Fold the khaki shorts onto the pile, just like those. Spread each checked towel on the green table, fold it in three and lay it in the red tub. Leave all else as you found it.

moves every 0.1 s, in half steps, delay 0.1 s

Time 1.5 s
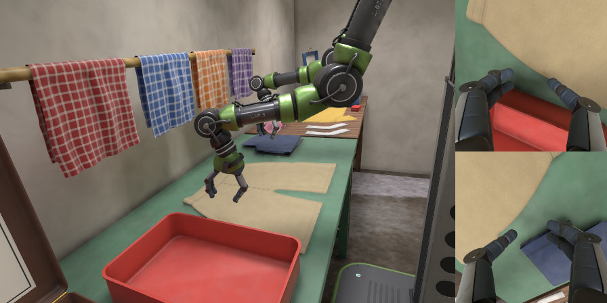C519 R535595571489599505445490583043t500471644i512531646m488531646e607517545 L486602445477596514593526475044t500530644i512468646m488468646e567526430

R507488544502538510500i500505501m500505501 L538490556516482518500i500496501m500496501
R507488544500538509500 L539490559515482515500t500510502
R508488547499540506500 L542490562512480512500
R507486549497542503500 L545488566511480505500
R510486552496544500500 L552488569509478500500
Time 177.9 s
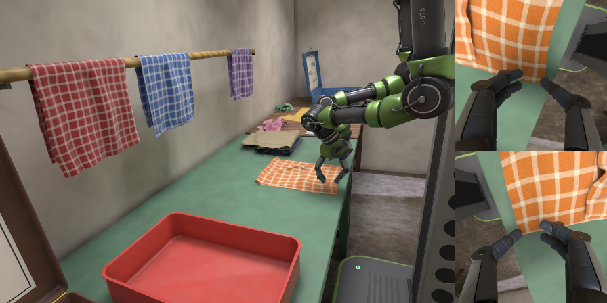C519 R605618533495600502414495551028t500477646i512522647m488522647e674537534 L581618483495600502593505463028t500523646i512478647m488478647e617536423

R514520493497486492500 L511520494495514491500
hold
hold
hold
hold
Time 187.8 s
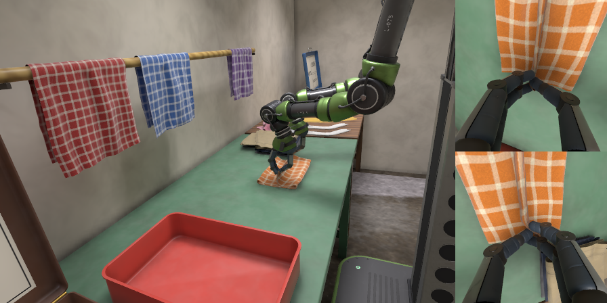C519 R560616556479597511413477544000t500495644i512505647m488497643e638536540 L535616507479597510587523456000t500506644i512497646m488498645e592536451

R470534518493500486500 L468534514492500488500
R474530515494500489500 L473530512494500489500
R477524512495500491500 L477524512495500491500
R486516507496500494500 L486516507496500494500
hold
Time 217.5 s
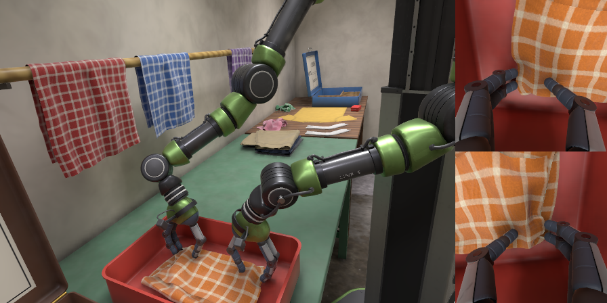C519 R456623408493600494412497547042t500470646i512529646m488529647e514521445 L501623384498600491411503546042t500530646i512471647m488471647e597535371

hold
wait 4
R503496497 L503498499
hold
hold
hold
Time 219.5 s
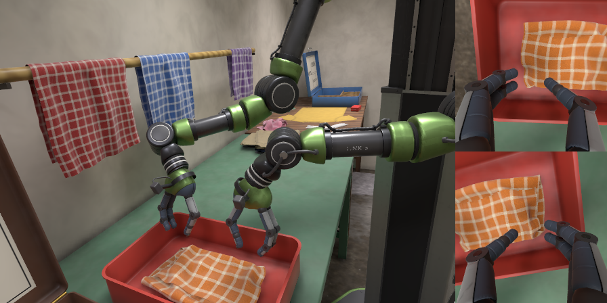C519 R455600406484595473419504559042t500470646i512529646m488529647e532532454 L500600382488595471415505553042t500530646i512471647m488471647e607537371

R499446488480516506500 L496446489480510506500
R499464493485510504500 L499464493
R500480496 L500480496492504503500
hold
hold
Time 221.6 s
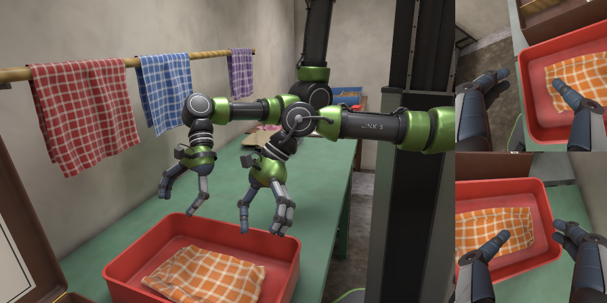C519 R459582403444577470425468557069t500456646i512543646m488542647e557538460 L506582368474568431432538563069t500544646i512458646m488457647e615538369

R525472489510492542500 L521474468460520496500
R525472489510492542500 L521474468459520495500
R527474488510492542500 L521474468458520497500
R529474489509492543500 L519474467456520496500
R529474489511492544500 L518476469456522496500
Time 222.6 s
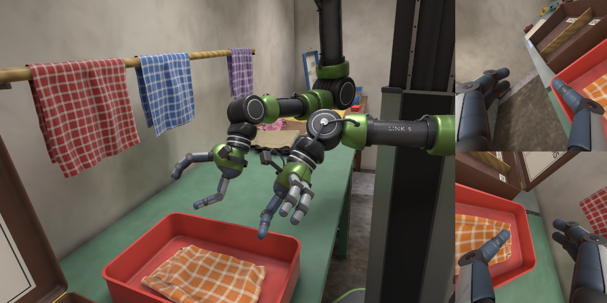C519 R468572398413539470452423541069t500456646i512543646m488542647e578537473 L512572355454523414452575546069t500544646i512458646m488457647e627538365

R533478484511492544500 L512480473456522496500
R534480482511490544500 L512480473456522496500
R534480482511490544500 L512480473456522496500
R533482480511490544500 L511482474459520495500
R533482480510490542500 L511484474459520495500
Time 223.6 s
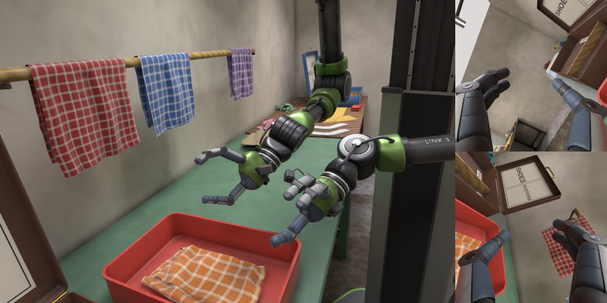C519 R480564390408491462499403526069t500456646i512543646m488542647e580534485 L515564345432481429465593509069t500544646i512458646m488457647e640536363

R533488480509492535500 L506488481466518498500
R530490481507492534500 L504488482469516497500
R528488482508492532500 L503490484469514497500
R527490484507494529500 L504490486471514496500
R525490483508494527500 L504492486473514497500
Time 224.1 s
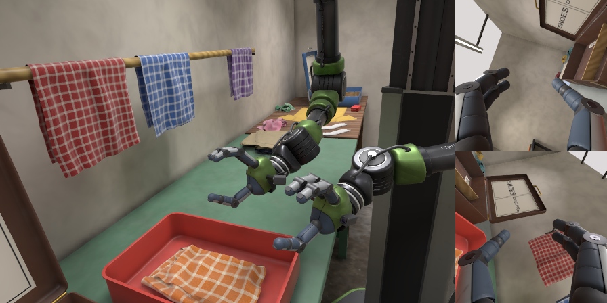C519 R486561386414473457520404521069t500456646i512543646m488542647e578534486 L515561342424469443468594492069t500544646i512458646m488457647e644535364

R524492485507494525500 L503492488477512498500
R521494487506496522500 L502494490478510499500
R515496491 L501496494
L502496496492504499500
hold
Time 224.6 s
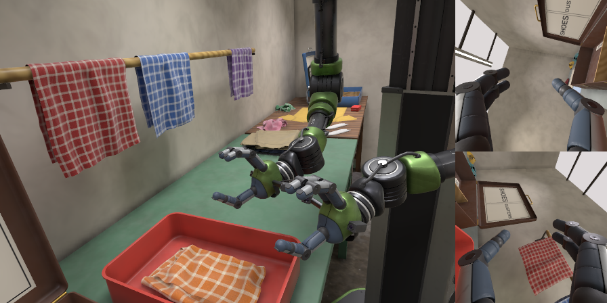C519 R489560384419463454532407518069t500456646i512543646m488542647e576535485 L515560340420463452468593482069t500544646i512458646m488457647e646534367

hold
R502498501
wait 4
R499500502
hold
hold
hold
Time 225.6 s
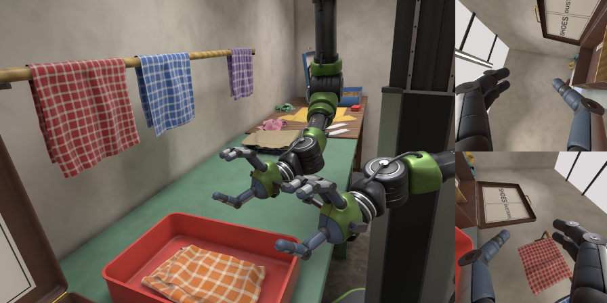C519 R489560384419463453532407518069t500456646i512543646m488542647e576535485 L515560340420463453468593481069t500544646i512458646m488457647e646534367

hold
B501500495
B501500487
B502500477
L499500502 B504501467
B505501458
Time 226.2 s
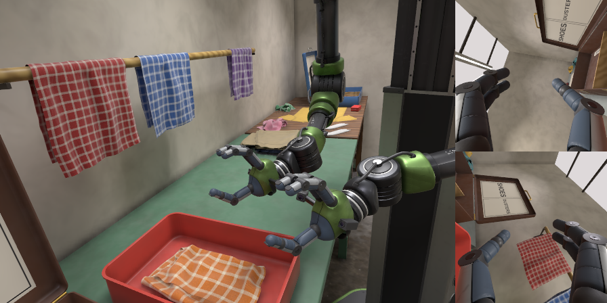C519 R486560391417463459533407516069t500456646i512543646m488542647e579535487 L510560346417463458467593483069t500544646i512458646m488457647e642534364

B506501449
B507500442
B508500435
B508500430
B508501425
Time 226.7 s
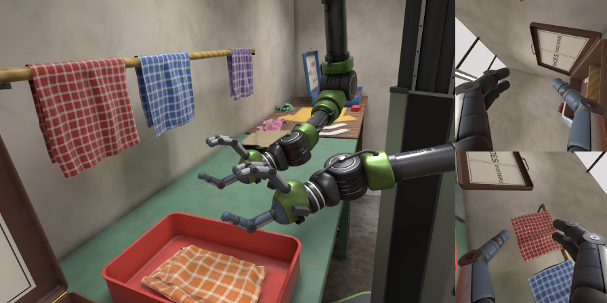C519 R478560416410463478536407509069t500456646i512543646m488542647e590535490 L491560368410463477464593491069t500544646i512458646m488457647e624534357

B509501421
B509501418
B509501417
B509501417
B510500418
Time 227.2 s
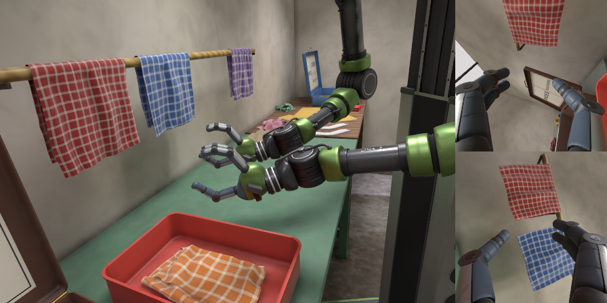C519 R478560453407463505537407498069t500456646i512543646m488542647e606535491 L475560403407463505463593502069t500544646i512458646m488457647e599534353

B509500420
B509501423
B508501428
B508501434
R503498499502500501500 B506500441
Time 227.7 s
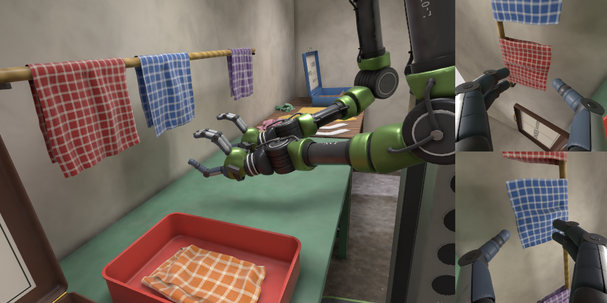C519 R486560486412463531535407488069t500456646i512543646m488542647e620535487 L470560439412463530465593512069t500544646i512458646m488457647e576534356

R503498499 B506500447
B505500455
B504501465
B503501474
B502500484
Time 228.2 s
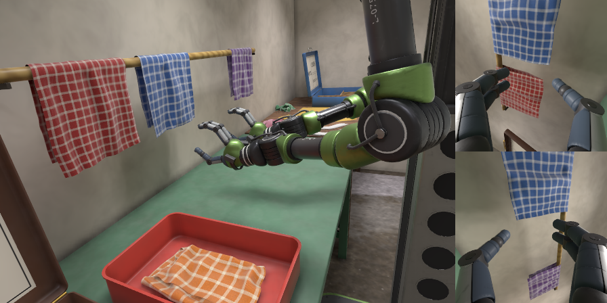C519 R495560503418463543533407482069t500456646i512543646m488542647e627535483 L472560459418463543467593517069t500544646i512458646m488457647e563534361

B501500493
hold
hold
R489498506501500503500 L487500505501500503500
R472498514504500506500 L472500514504500506500
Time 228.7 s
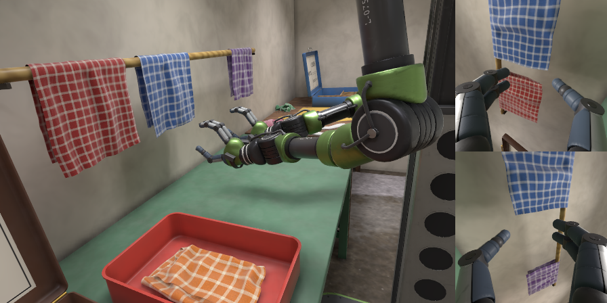C519 R495560504419463544533407482069t500456646i512543646m488542647e627535483 L472560460418463544467593518069t500544646i512458646m488457647e562535362

R452500525505500509500 L453500523505500509500
R441500531506498511500 L441502529506500511500
R432500535505498513500 L433502534505498513500
R427500537507498514500 L427502536507498514500
R424500538507498514500 L425502537507500514500
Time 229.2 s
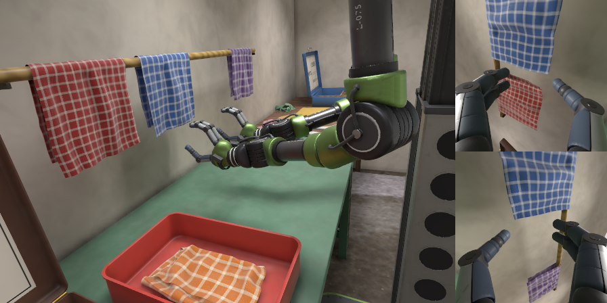C519 R484560510421454542540411478069t500456646i512543646m488542647e615537481 L460560465421455542460589521069t500544646i512458646m488457647e558537373

R424500538507498514500 L425500537509500515500
R427498537507498514500 L427502536507500514500
R430498535507498514500 L431500533508500512500
R438498532506500511500 L439500530506500511500
R449498526505500509500 L449500526505500509500
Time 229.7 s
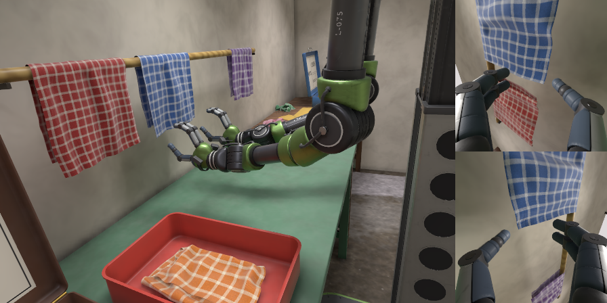C519 R469560517426445539549417474069t500456646i512543646m488542647e597538482 L446560472426445539452584526069t500544646i512458646m488457647e547538388

R466498518 L467500516504500506500
hold
hold
hold
hold
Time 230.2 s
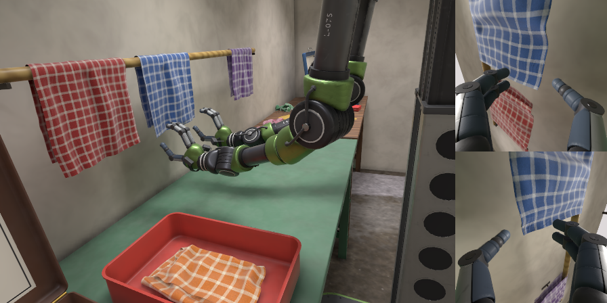C519 R465559520427443538550418473069t500456646i512543646m488542647e591537483 L442560474427443538449582527069t500544646i512458646m488457647e543537392

L502498501
hold
hold
hold
hold
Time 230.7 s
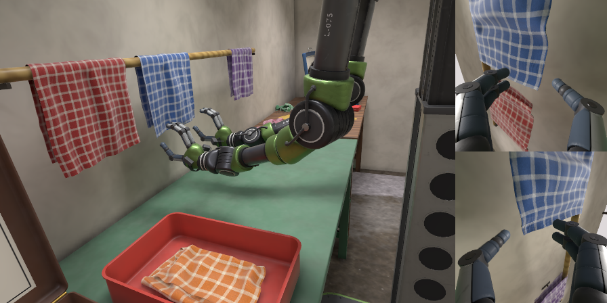C519 R465559520427443538550418473069t500456646i512543646m488542647e591537483 L442560475427443538450582527069t500544646i512458646m488457647e543537392

R504498500
hold
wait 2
R497496503 L497496501
R491494505 L493496501
R486492507 L488494503
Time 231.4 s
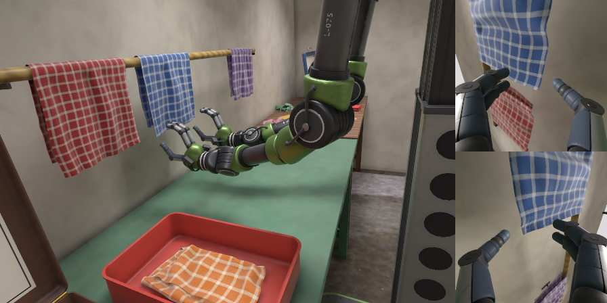C519 R465559520427443538550418473069t500456646i512543646m488542647e590537483 L441560475427443538449582527069t500544646i512458646m488457647e542537392

R481490509 L484492506
R478488510501500503500 L482490507
R475486511 L481490509
R477488512 L481490509499498502500
R476488514 L481490509
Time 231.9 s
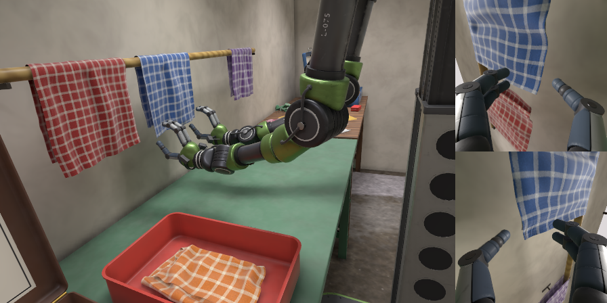C519 R460557522428442538551418473069t500456646i512543646m488542647e586536484 L437559476427443538449582527069t500544646i512458646m488457647e540537395

R476486514 L482490507
R477488512 L482492507
R481490509 L484492506
R485490509 L487492505
R491494505 L492494503
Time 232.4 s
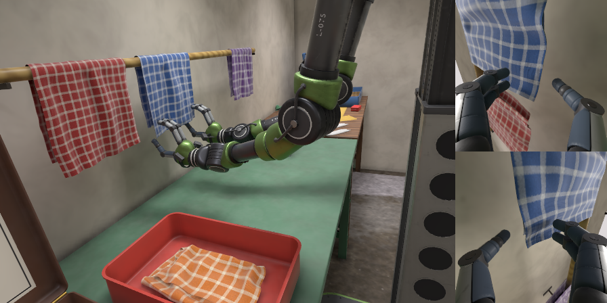C519 R455555525428442538551419473069t500456646i512543646m488542647e581536485 L434557478428442538449582526069t500544646i512458646m488457647e537536397

hold
R500496500 L500498500
hold
hold
hold
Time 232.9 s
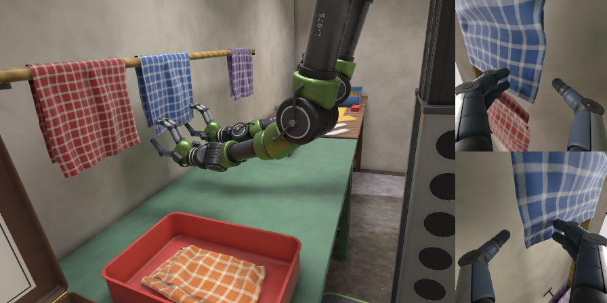C519 R455555525428442538551418473069t500456646i512543646m488542647e581535485 L433557478428442538449582526069t500544646i512458646m488457647e537536398

hold
hold
hold
L504498502
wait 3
L503498499
hold
hold
Rt500505500i500495500m500495500 Lt500495500i500505500m500505500
hold
Ri500495500m500495500 Lt500495500i500505500m500505500
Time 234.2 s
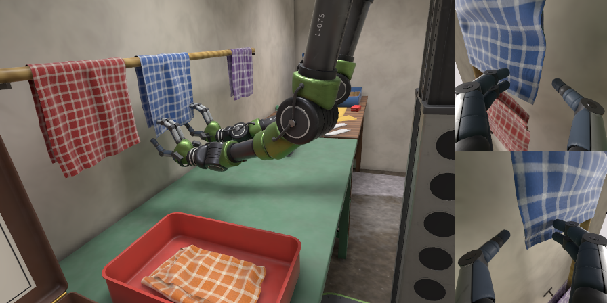C519 R455555525428442538551418473065t500458646i512541646m488540647e581535485 L433557479428442538449582526065t500541646i512460647m488459647e537536398

Rt500505500i500495500m500495500 Lt500495500i500505500m500505500
Rt500505500i500495500m500495500 Lt500495500i500505500m500505500
Rt500505500i500495500m500495500 Lt500495500i500505500m500505500
Rt500505500i500495500m500495500 Lt500495500i500505500m500505500
Rt500505500i500495500m500495500 Lt500495500i500505500m500505500
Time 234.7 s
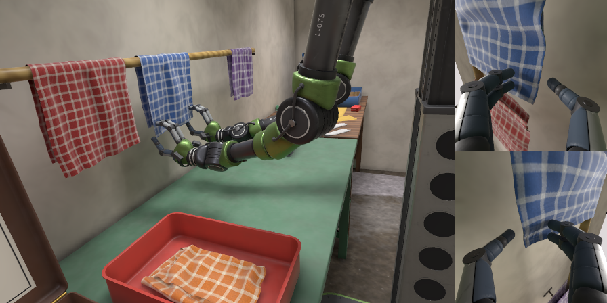C519 R455555525428442538551418473051t500466646i512534647m488533647e581535485 L433557479428442538449582526050t500534646i512467647m488466647e537536398

Rt500505500i500495500m500495500 Lt500495500i500505500m500505500
Rt500506500i500495500m500495500 Lt500495500i500505500m500505500
Rt500506500i500495500m500495500 Lt500495500i500505500m500505500
Rt500506500i500495500m500495500 Lt500495500i500505500m500505500
Rt500506500i500495500m500495500 Lt500495500i500505500m500505500
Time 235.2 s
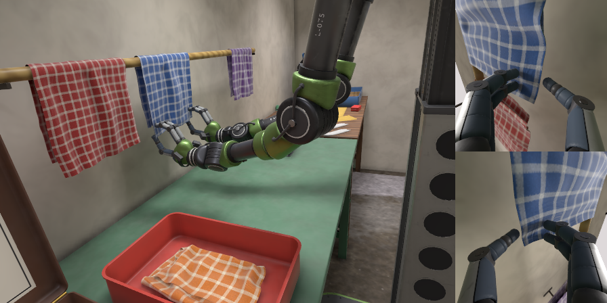C519 R455555525428442538551418473035t500474646i512526647m488526647e581535485 L433557479428442538449582526035t500527646i512474647m488474647e537536398

Rt500506500i500495500m500495500 Lt500495500i500505500m500505500
Rt500506500i500495500m500495500 Lt500495500i500505500m500505500
Rt500506500i500495500m500495500 Lt500495500i500505500m500505500
Rt500506500i500495500m500495500 Lt500495500i500505500m500505500
Rt500506500i500495500m500495500 Lt500495500i500505500m500505500
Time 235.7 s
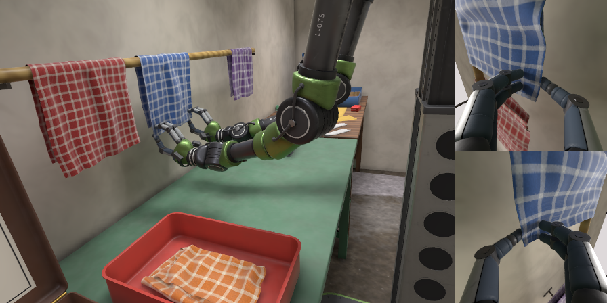C519 R455555525428442538551418473019t500483646i512519647m488519647e581535485 L433557479428442538449582526021t500519646i512481647m488481647e537536398

Rt500506500i500495500m500495500 Lt500495500i500505500m500505500
Rt500506500i500495500m500494500 Lt500495500i500505500m500505500
Rt500506500i500495500m500494500 Lt500495500i500505500m500505500
Rt500506500i500495500m500494500 Lt500495500i500505500m500505500
Rt500506500i500495500m500494500 Lt500495500i500505500m500505500
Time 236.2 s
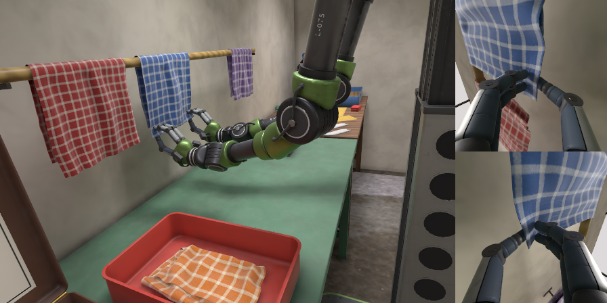C519 R455555525428442538551418473002t500492646i512512647m488511647e581535485 L433557479428442538449582526006t500511646i512488647m488488647e537536398

Rt500506500i500495500m500494500 Lt500494500i500505500m500505500
Ri500494499m500494499 Lt500494500i500505500m500505500
Rt500503499i500493500m500492499 Lt500494500i500506500m500506500
Ri500493499m500491498 Li500506499m500506499
Ri500492499m500496498 Lt500497499i500505499
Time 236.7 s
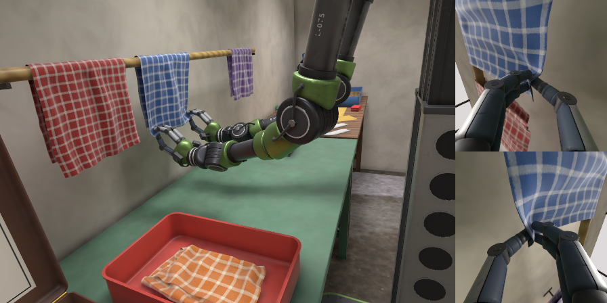C519 R455555525428442538551418473000t500494648i512508648m488507649e581535485 L433557479428442538449582526000t500506647i512494648m488493648e537536398

Rt500511495i500492496m500491496 Lt500484492i500512494m500513494
Rt500523487i500484491m500482491 Lt500474484i500520489m500521489
Rt500532479i500476486m500474486 Lt500467476i500526484m500527484
Rt500534477i500474485m500472484 Lt500468478
Li500525486
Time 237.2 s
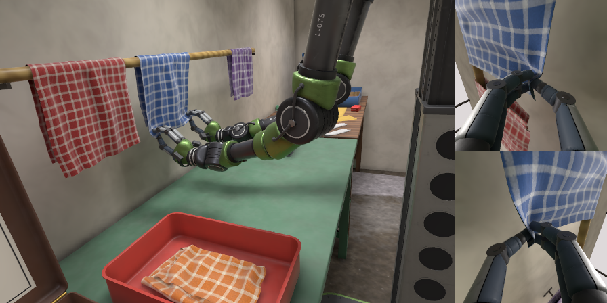C519 R455555525428442538551418473000t500496646i512505647m488506648e581535485 L433557479428442538449582526000t500504646i512496647m488495647e537536398

Rt500531478
hold
hold
hold
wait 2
R509498495498498499500 L509498495499500497500
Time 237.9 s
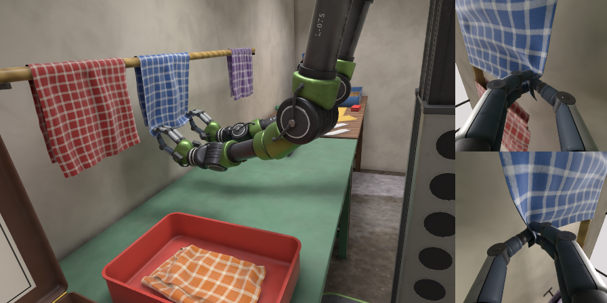C519 R455555525428442538551418473000t500497646i512505647m488505648e581535485 L433557479428442538449582526000t500504646i512496647m488495647e537536398

R517498490499498497500 L517496492
R528498486497498497500 L525496487498500495500
R533498484498500495500 L531496485
R536498483498500495500 L533496484498500495500
R537498481496500494500 L534496482496500494500
